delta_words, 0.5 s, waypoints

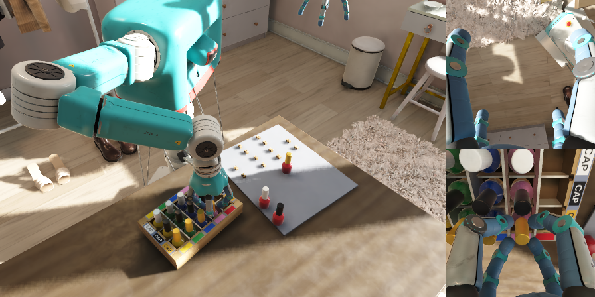R -38 618 463, 2 100 0, 100 -2 0, 28, tips 0 -20 123, 20 0 123, 0 21 123, -20 0 123. L 322 390 1054, 0 100 0, -33 0 -94, 126, tips 0 73 123, 73 0 123, 0 -73 123, -73 0 123. Base. Camera 692, -1 68 73, 100 1 0

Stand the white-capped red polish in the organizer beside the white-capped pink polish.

R right 5 up 24 away 2 open 1t500499500i501500500m500500500r499500500 L right 0 B500500500
